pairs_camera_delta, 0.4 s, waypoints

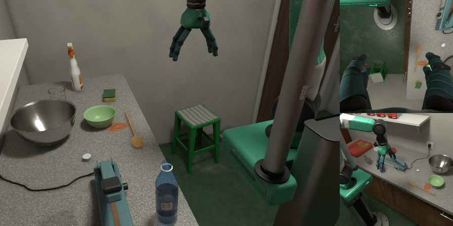R 81 -206 924, 0 85 52, -94 17 -28, 126, tips 18 -74 147, 18 73 147, -18 73 147, -18 -73 147. Camera 710, 0 -85 -52

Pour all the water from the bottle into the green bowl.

position x=-9 y=+40 z=-10 grip=-20 thumb thumb_x=+0 thumb_y=+11 thumb_z=+1 index index_x=+0 index_y=-14 index_z=+2 middle middle_x=+0 middle_y=-14 middle_z=+2 ring ring_x=+0 ring_y=+14 ring_z=+2
